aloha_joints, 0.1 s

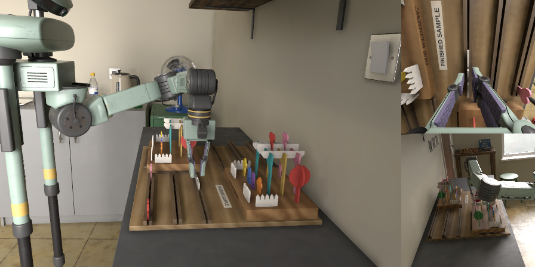R joints -29 104 78 111 72 96 7, 615 -214 57, 0 0 -100, -100 2 0, 16. Torso joints 602. Base. Camera 501 -1075 386, 13 96 -25, 99 -13 3
[-0.506, 1.815, 1.357, 1.934, 1.261, 1.677, 0.115, 0.13, 0.602, 0.000, 0.000, 0.000]

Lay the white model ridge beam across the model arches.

[-0.510, 1.802, 1.372, 1.947, 1.278, 1.661, 0.109, 0.13, 0.602, 0.000, 0.000, 0.000]
